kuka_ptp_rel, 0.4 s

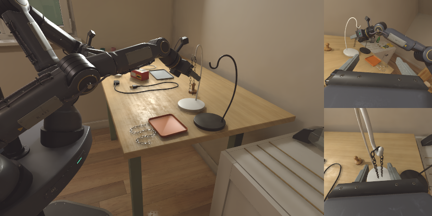R joints -55 82 11 20 142 -45 20, 541 432 151, 57 56 -61, 70 -71 0, 55. L joints 35 -31 -56 130 51 91 68, 189 367 214, 94 -33 -7, -30 -91 29, 110. Torso joints 419. Camera 602 -444 441, -20 87 -46, 97 23 1

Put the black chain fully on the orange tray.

R: PTP_REL {A1 -0.02, A2 0.22, A3 0.11, A4 -0.53, A5 0.07, A6 -0.36, A7 -0.28}
R: GRIP(14.9)
